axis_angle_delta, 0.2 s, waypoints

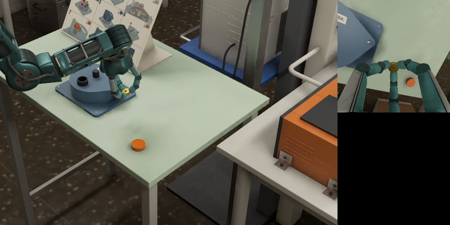R 525 -6 979, 25 -3 -97, 13 -99 6, 18, tips 0 -18 150, 15 9 150, -14 8 150. Base. Camera -87 -1269 1979, 41 68 -61, 86 -51 1

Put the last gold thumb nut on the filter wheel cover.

position: 0.8 4.0 1.3; rotation: -0.02 0.63 0.78 9.3; gripper: 0.3; thumb: 0.0 1.8 -1.0; index: -2.3 -1.3 -1.5; middle: 2.3 -1.3 -1.6
